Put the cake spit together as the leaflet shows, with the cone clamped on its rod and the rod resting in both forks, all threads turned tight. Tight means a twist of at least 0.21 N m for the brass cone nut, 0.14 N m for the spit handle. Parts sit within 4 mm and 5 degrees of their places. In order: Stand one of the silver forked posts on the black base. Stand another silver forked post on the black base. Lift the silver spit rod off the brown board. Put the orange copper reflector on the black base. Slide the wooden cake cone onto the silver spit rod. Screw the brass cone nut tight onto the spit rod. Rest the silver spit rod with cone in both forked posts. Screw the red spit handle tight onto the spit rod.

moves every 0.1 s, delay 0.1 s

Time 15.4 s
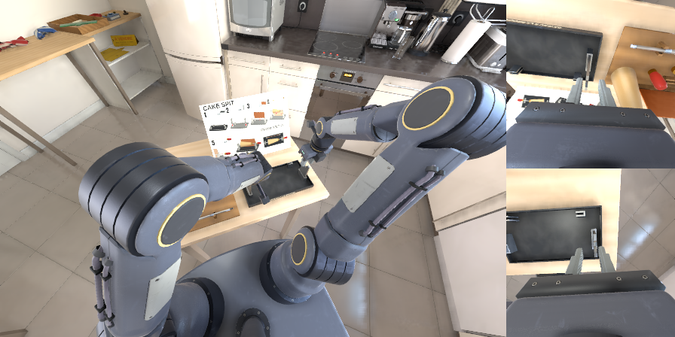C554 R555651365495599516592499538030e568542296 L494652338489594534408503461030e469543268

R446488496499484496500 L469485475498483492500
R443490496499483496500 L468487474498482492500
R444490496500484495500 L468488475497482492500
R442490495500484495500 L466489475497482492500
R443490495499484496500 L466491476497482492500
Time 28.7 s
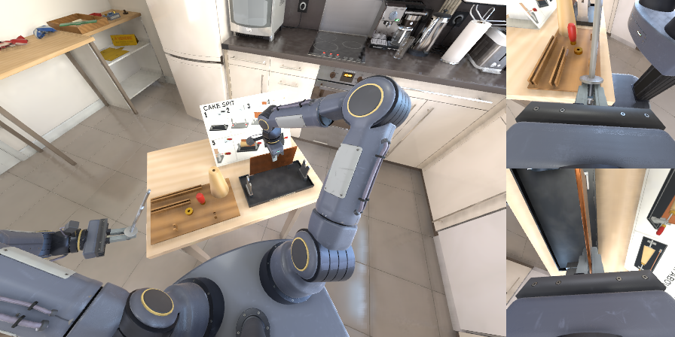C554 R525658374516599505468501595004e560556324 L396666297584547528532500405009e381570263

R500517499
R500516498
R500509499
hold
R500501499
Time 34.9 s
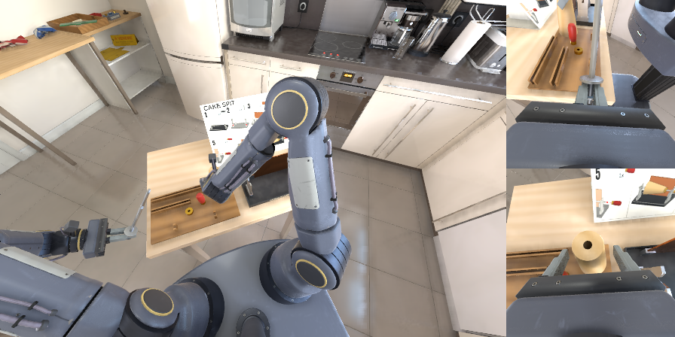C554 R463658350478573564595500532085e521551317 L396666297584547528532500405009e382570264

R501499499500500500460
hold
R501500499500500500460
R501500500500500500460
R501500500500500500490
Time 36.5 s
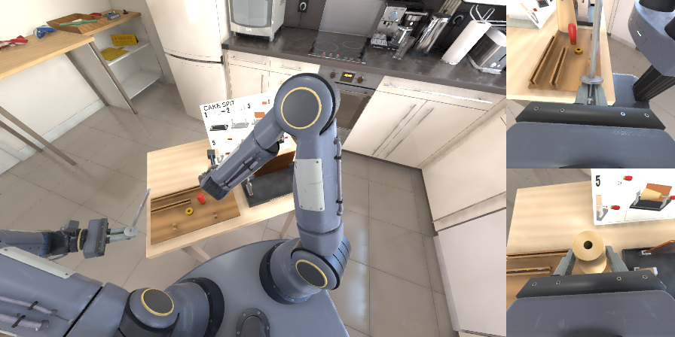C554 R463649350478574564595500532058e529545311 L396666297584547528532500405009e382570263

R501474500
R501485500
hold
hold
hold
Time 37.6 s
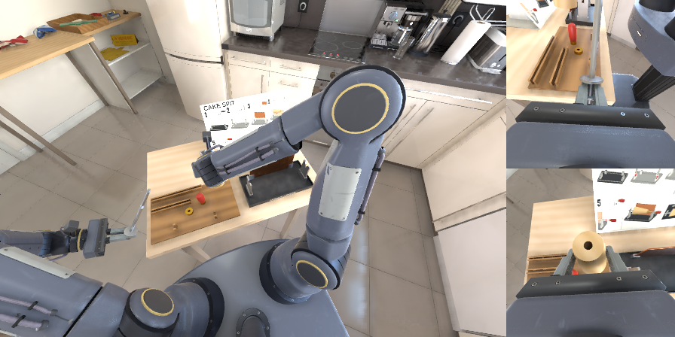C554 R463628347473573562594508532058e544539300 L396666297584547528532500405009e382570263

R497451476494500515500
R496452476494500515500
R496454477494500515500
R497454476494500515500
R497455476494500515500
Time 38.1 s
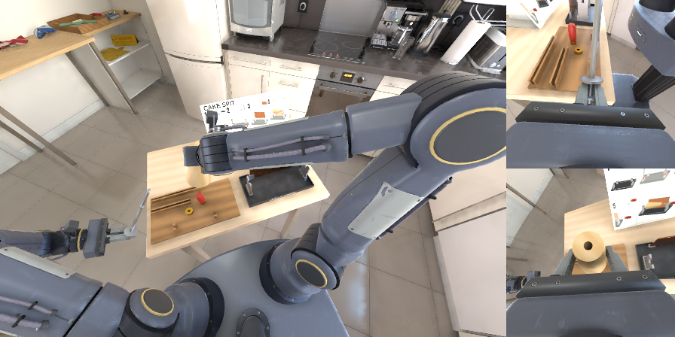C554 R460604335454570555589535530058e561537286 L396666297584547528532500405009e381570264

R496456476494500515500
R494459476495500514500
R486468474496500512500
R479481474497500509500
R475494478498500505500
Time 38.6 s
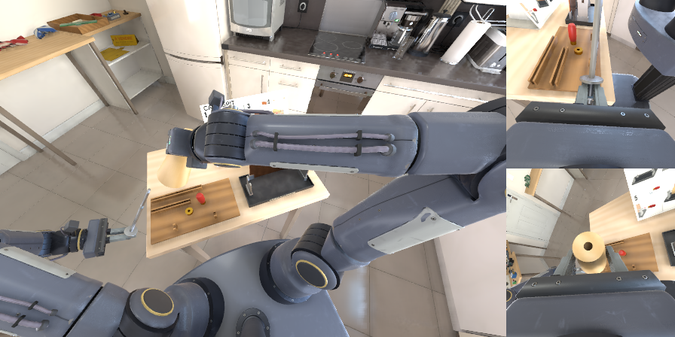C554 R455585322438562548578558525058e567538280 L396666297584547528532500405009e381570264

R478502483
R486503489
R496501496500500501500
hold
hold
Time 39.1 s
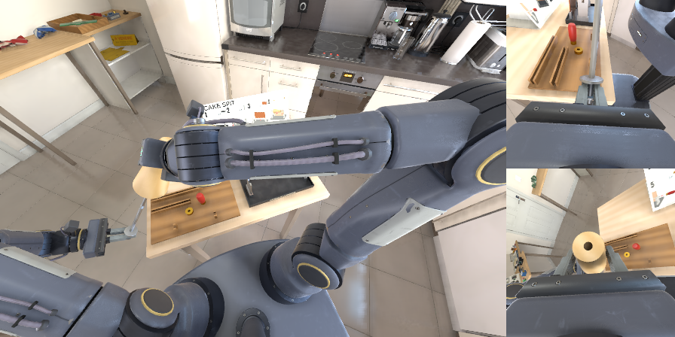C554 R447585317437561548576560525058e562537284 L396666297584547528532500405009e381570264

R502498499
hold
R501499498500500501500
R500501498
R498504497
R496507496499499501500
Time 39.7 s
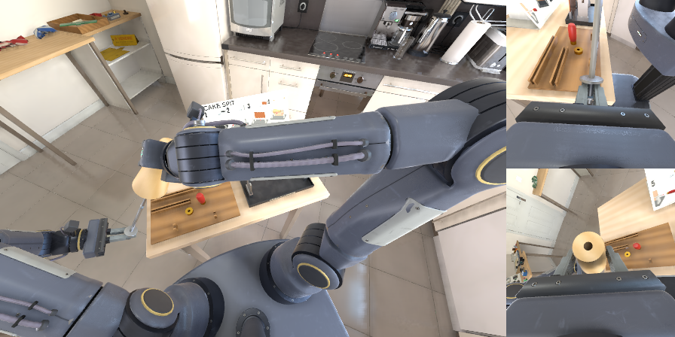C554 R446586316436561548576560525058e561537285 L396666297584547528532500405009e381570264

R494510496
R493511496
R494510496
R495508496
R498504498
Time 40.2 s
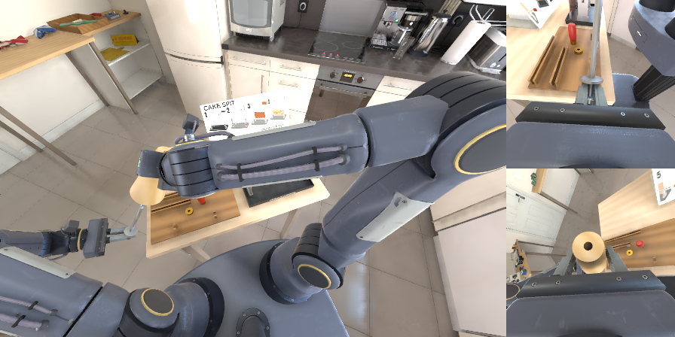C554 R443592315436561547575561525058e556536287 L396666297584547528532500405009e381570264

R500501498
hold
hold
hold
R497505498
R491513496
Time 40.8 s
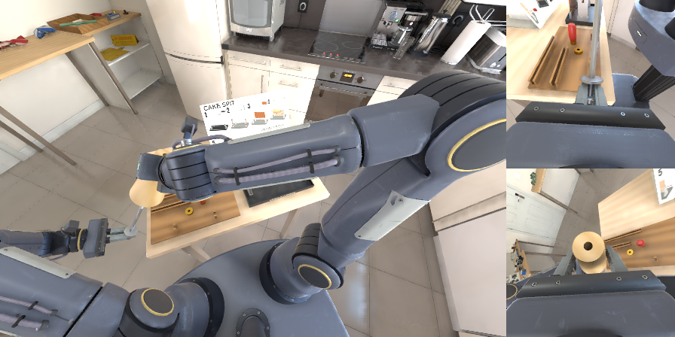C554 R442593314436561547575561525058e555536288 L396666297584547528532500405009e381570264

R483523494
R478530492500501500500
R476535491500502500500
R476536490499504499500
R475537490498505499500
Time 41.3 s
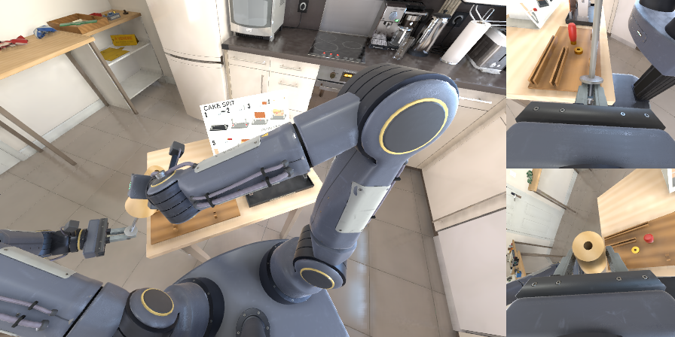C554 R430610311438562548577560522058e535537295 L396666297584547528532500405009e381570264

R475536490497507499500
R475537490497508499500
R474538490497508499500
R475536490497507500500e450520502
R477534491497506500500
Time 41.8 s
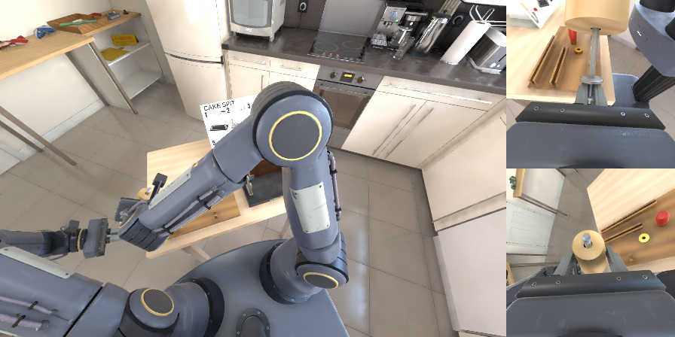C554 R416630306446566553580559508058e508545296 L396666297584547528532500405009e382570264

R483526493
R487519494
R492512496
R494509497500500500527
R497504499
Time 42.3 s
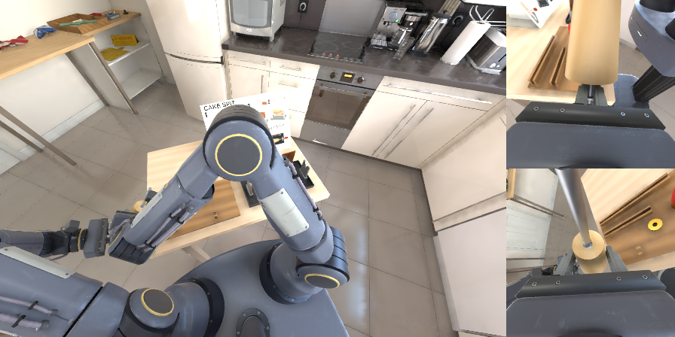C554 R409640304448567553581559505058e496551296 L396666297584547528532500405009e382570264

hold
hold
L501497499501500499500
L501498499
hold
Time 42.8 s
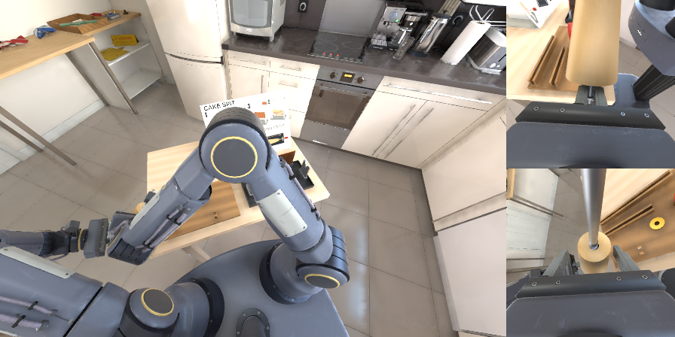C554 R409641304448567553581559505085e495552296 L396666297584547528532501405009e382570264

L501498500
hold
hold
R508491501 L500498505
R515482503 L499499511
R522471506 L498500517
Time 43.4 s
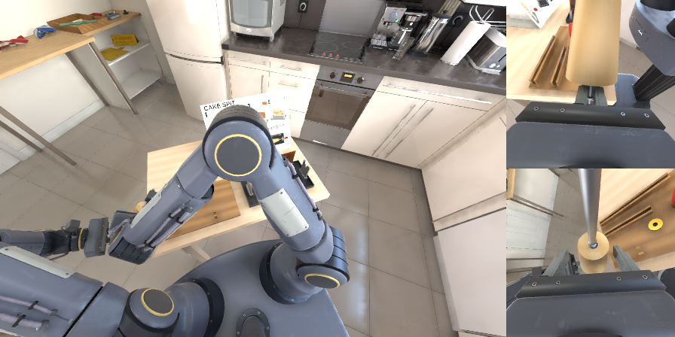C554 R411637305448567553581559505085e499549296 L396667300584547528532501405009e382571265

R528466508501499499500 L496501518
R531470508503494494500 L490499512
R532480504505487488465 L485497503
R532492501509479481500 L480496494
R532501499511473476500 L479496489
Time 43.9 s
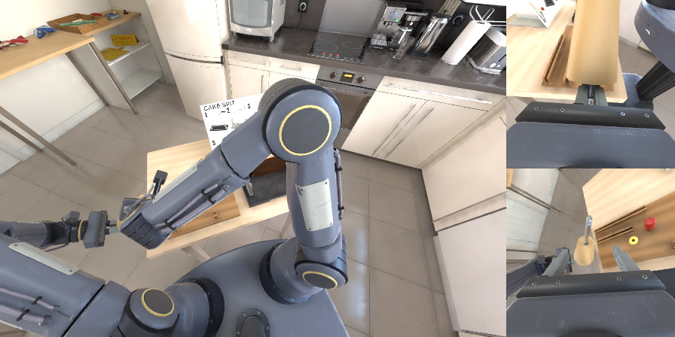C554 R426625307450571549586545523085e519541298 L389667304584547528532501405009e380575267

R534506499512469473500 L477496486
R534507498512468473500 L477496486
R532508498511466474500 L482496488
R529509499510465476500e520503515 L488497491
R526510501508463478500 L494497495
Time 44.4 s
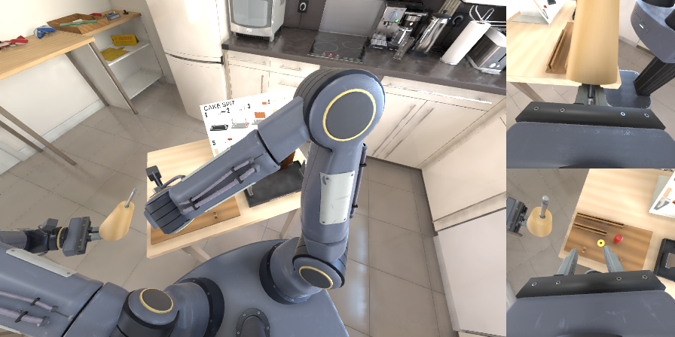C554 R442629307460584538566497575050e531541303 L379666298584547528532501405009e377578264

R521511502507463479500
R515512504507462479500
R509514506506462480500 L502498500500500499500
R504516508505462481500
R500517509505461482500e486521530
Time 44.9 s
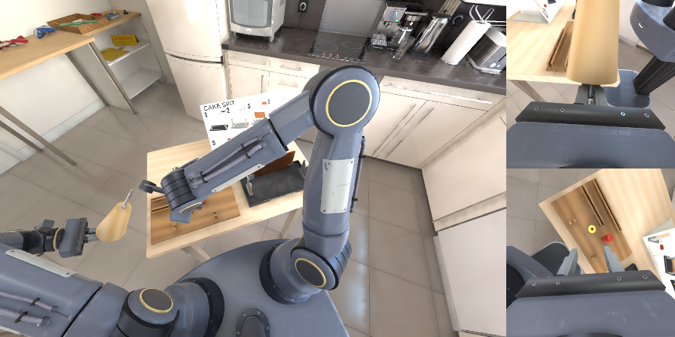C554 R449636309472593524499475597050e533546314 L378666298584547528532500405009e377578264

R495518511504460483500 L501498499
R491520513503459484500
R488520513502459486500
R486521514500458487500
R486521514498458488500
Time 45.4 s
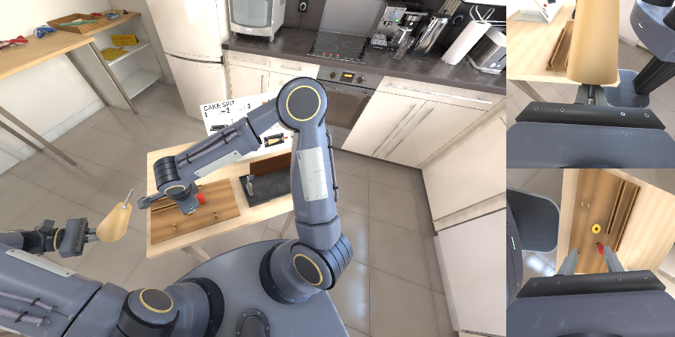C554 R443647316486598511429482568050e522561329 L378666298584547528532500405009e377578264

R487521513497459490500e479538524
R487523512497461491500e478538520
R488526511497466492500e477535514
R489533507498474494500e476533510
R491537503499484497500
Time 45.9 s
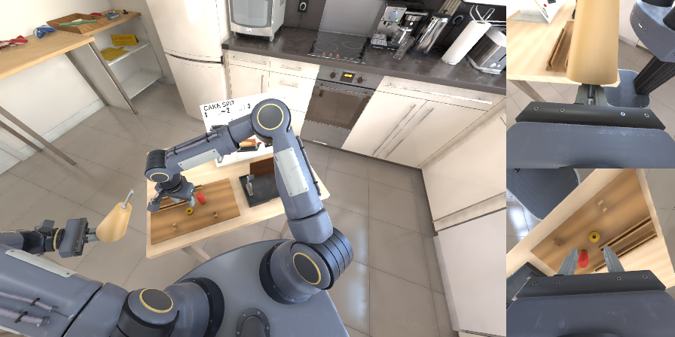C554 R437660322499600500401499514050e511579338 L378666298584547528532500405009e377578264

R494534500500492499500
R496525499
R499514499
hold
hold
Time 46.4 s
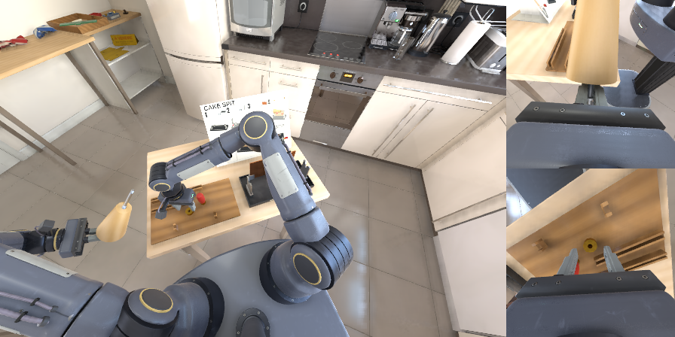C554 R434672322500600500400500506050e506586339 L378666298584547528532500405009e377578264

hold
R501509500
R501519501
R502521501
R502515500
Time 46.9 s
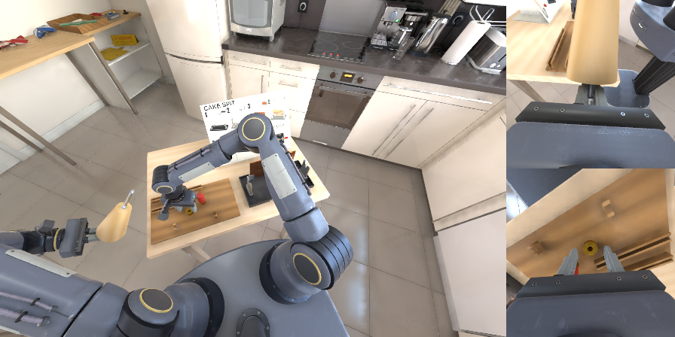C554 R435678323500600500400500507050e505589339 L378666298584547528532500405009e377578264

R501508499
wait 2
R501499500500500500460
R501499500500500500460
R501499499500500500460
hold
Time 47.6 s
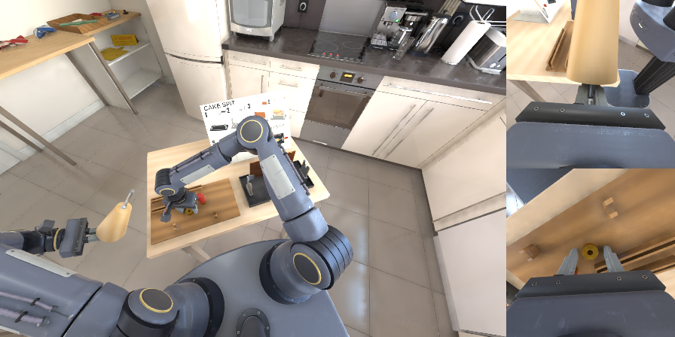C554 R434681323500600500400500507049e504590340 L378666298584547528532500405009e377578264

R501499499500500500460
hold
hold
hold
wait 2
R501492500
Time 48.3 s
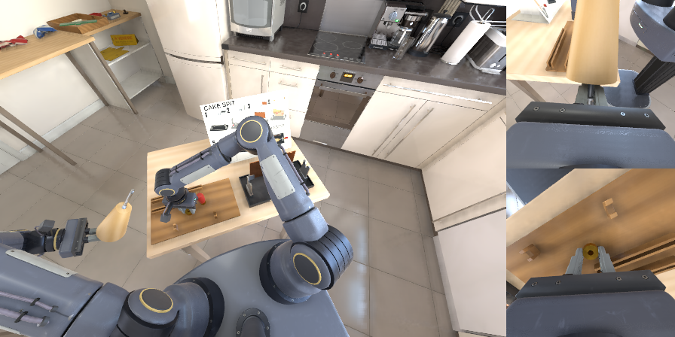C554 R434681322500600500400500507029e504590340 L378666298584547528532500405009e377578264

R501483500
R502473499e506490499
R502468499e507488498
R501471500e506489498
R501478499
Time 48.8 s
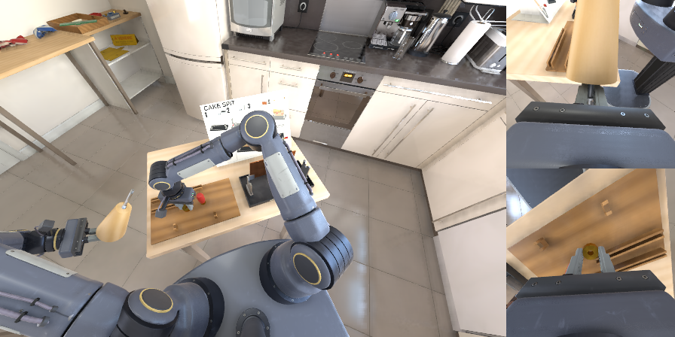C554 R435668323500600500400500507029e507584339 L378666298584547528532500405009e377578264

R501488499
hold
hold
hold
R507487501500497503500 L502498500
R514475504500494506500 L505498501
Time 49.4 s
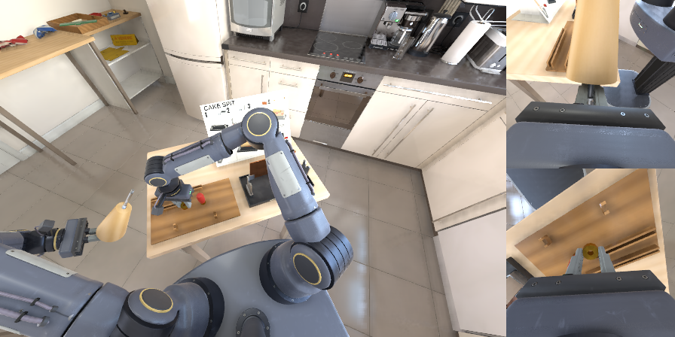C554 R435665322500600500400500506029e509582338 L378666298584547528532500405009e377578264

R526467508500487510500 L514498505
R537466510500481514500 L524499509
R543465512500478517500e579489509 L532500513500500498500
R543466512500478517500e580497504 L535501514
R541466511500478516500e578503499 L535501515
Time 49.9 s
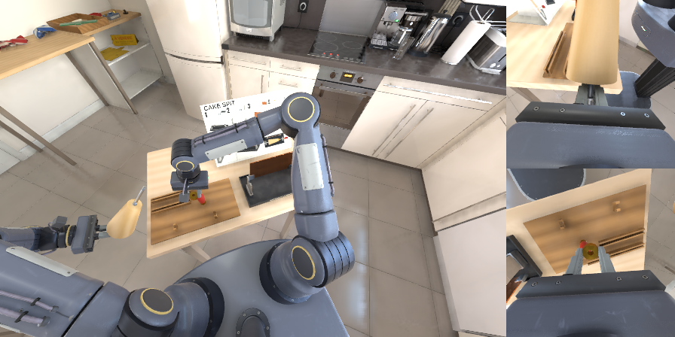C554 R450648327477597497405477478029e544574341 L389667302584547528532499405009e380574266

R540465510500478516500e574509494 L535501514
R535461509501478517500e568515492 L537501515
R526458506502479518500e555521493 L536501515
R513452502503479518500 L536500514501500498500
R502450499504481518500 L535501514
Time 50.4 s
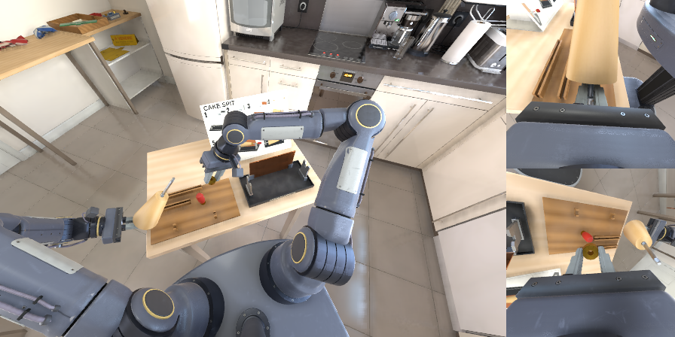C555 R467629331452587486431453444029e575581337 L407669310584547528532499405009e384571270

R490463495504485515500 L530506512
R483479493504489512500 L525511510
R483495493502493507500 L515514506
R490503496 L506514502
R496504497 L501508500
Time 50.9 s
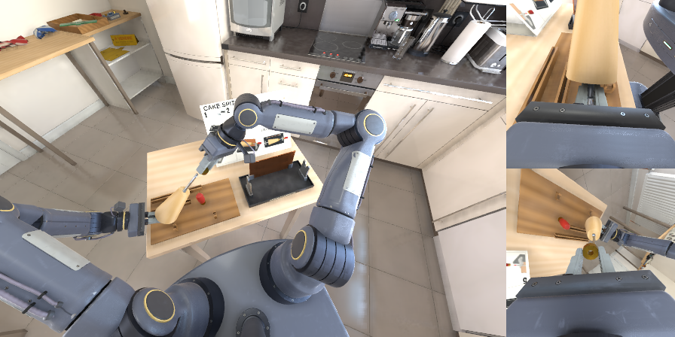C555 R462616329439577479456445429029e574587340 L419674315584546528532499405009e384575275

hold
hold
hold
R501501500500500500505
R501502500500500501500
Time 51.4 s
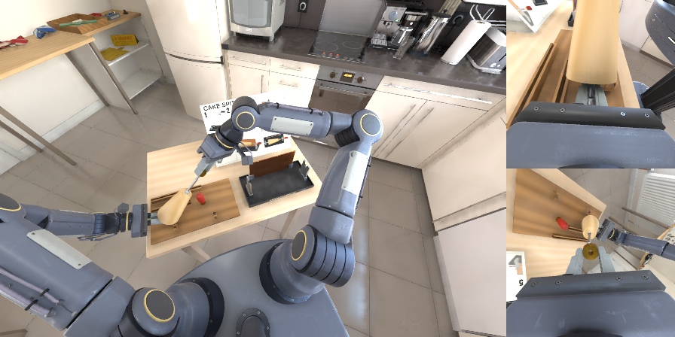C555 R461617329439577479455445429029e574587341 L419676315584546528532500405009e384576275

R501503500
R500504499500500501500
R497506498
R494508497
R490512496
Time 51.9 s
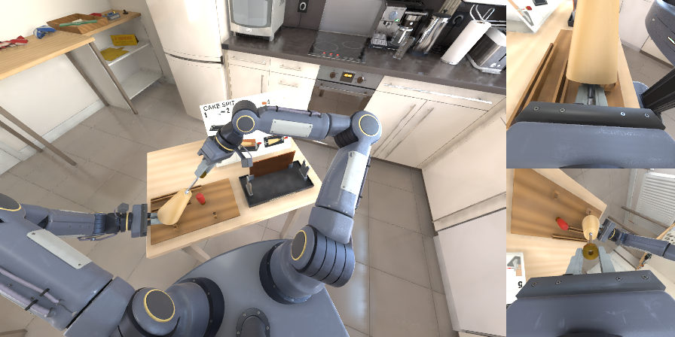C555 R459620329438576479456445429029e573588341 L419676315584546528532500405009e384576275

R487516495
R480524492
R475531490
R476529490
R481523492
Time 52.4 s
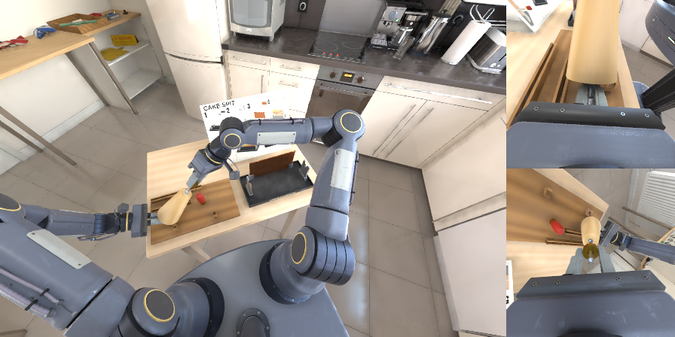C555 R449633325438576479456445429029e563590346 L419676315584546528532500405009e384576275

R488515495e485507506
R494509497
R498504498 L501498499
hold
hold
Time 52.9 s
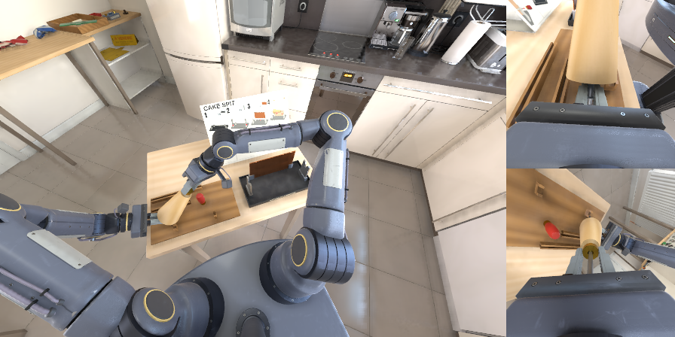C555 R445638324438576479456445429029e559592348 L419677315584546528532500405009e384576275

hold
R500500500487517495500
R500500500473533490500
R500500499466542488500
R500500499467542488500
R500500499467542488500
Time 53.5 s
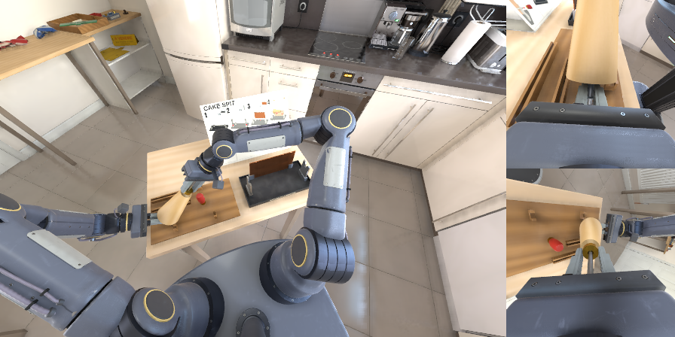C555 R445638324438576479428435478029e559584344 L419677315584546528532499405009e384576275

R500500499466542488500
R500499499466543488500e495478489
R500499499466543488500
R500500499466542488500
R500500499467542489500
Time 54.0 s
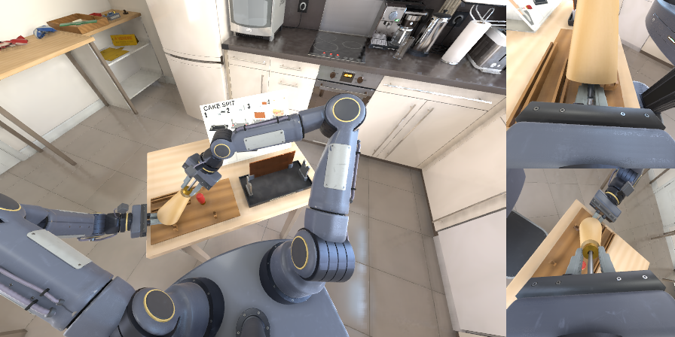C555 R445638324439576479434466567029e556572338 L419676315584546528532499405009e384576275

R500499499467543488500
R500499499467542488500
R500500500467542489500
R500500500466543489500
R500500499467542488500
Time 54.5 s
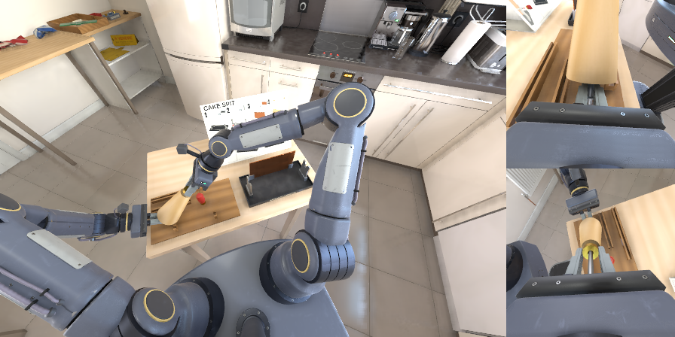C555 R445638324438576479500527596029e553562331 L419677315584546528532499405009e384576275

R500499499467542488500
R500500499466543488500
R500500500466543488500
R500500499467541488500
R500499499467542488500
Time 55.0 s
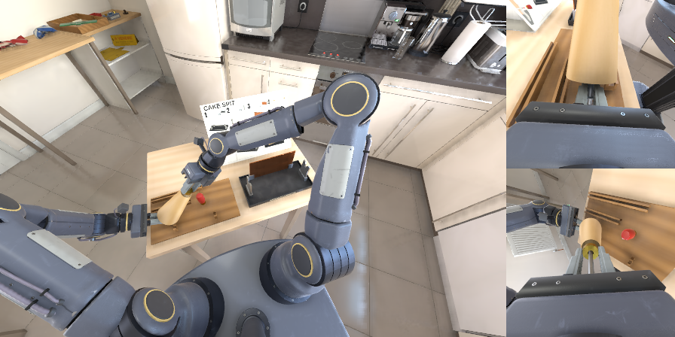C554 R445638324438576479566564540029e548554324 L419677315584546528532499405009e384576275

R500500499467543488500
R500500499467542489500
R500500499467541489500
R500500499466542489500
R500499499467541489500e491494491
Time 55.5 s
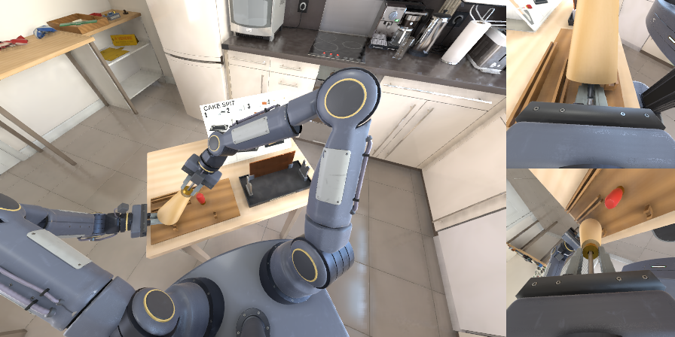C554 R445638324439576479573544448029e542548317 L419676315584546528532499405009e384576275

R500500499467542489500
R500500499467542489500
R500500499467542489500
R500499499467542488500
R500500499467542488500
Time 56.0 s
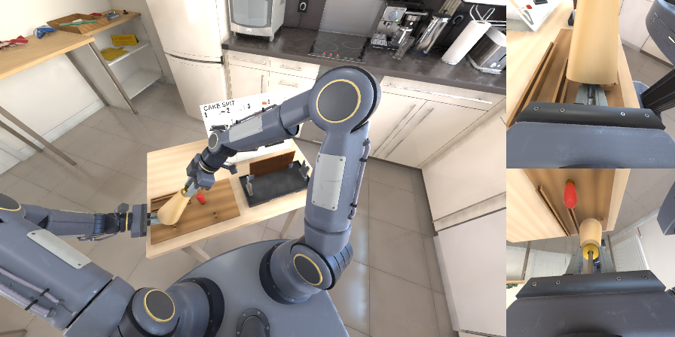C554 R445638324438576479516485402029e537545312 L419676315584546528532499405009e384576275

R500500499467542488500
R500500499469540489514
R500500499480526493500
R500500499492511497500
hold
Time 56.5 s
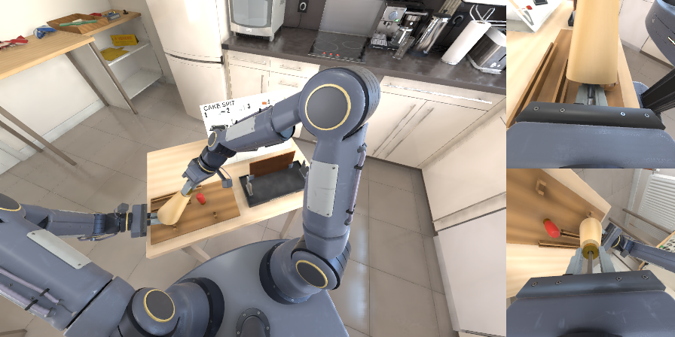C554 R445638324438576479456445429030e533543307 L419676315584546528532499405009e384576275

hold
hold
hold
hold
R501501498514483505500
R501501498527466509500
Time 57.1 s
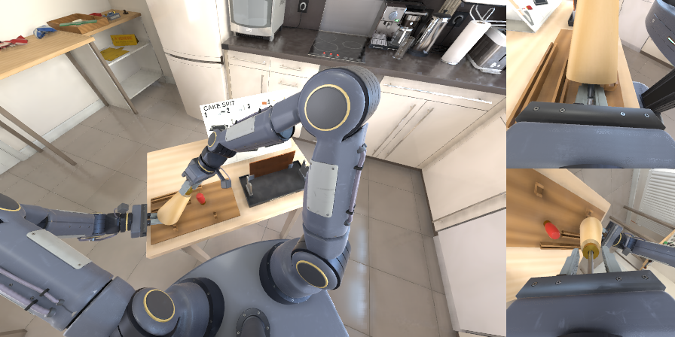C554 R445638324438576480462449423043e534543308 L419676315584546528532499405009e384576275

R501500499534458511500
R500500499534458512500e511508515
R500500499534458512500
R501500499534458512500
R501500499534457512500
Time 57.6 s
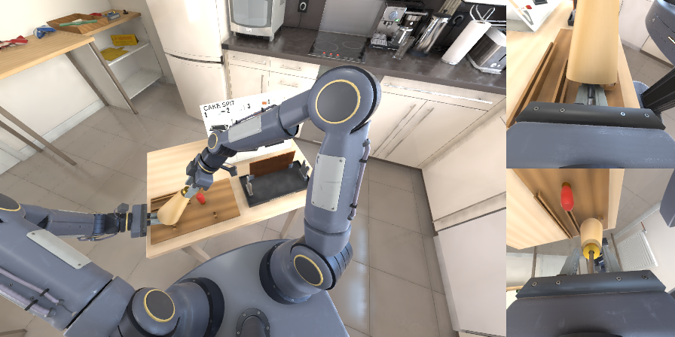C554 R445638324438576480537505407043e539546314 L419676315584546528532500405009e384576275

R501500498533459511500
R500500499534458512500 L501497500501500498500
R500500499534458512500
R501500499534458512500
R501500499534458512500
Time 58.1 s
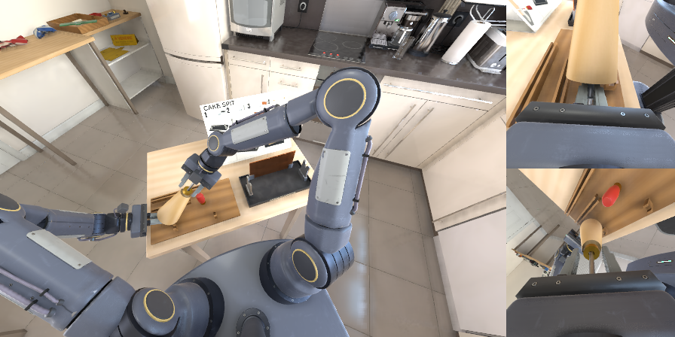C555 R445638324438576479578556473043e544550320 L419676315584546528532500405009e384576275

R501500499534458512500 L502497499
R501500499533459511500
R501500499533459511500e509515516
R500501499534459512500
R500501499534458512500
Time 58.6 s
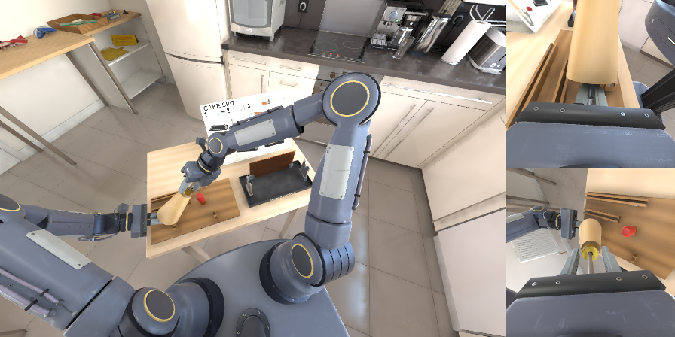C555 R445638324438576480550558564043e550557327 L419676315584546528532500405009e384576275

R501500498533459511500
R501500499534458512500
R501500499534458512500
R500500499534459512500
R500500499533459512500
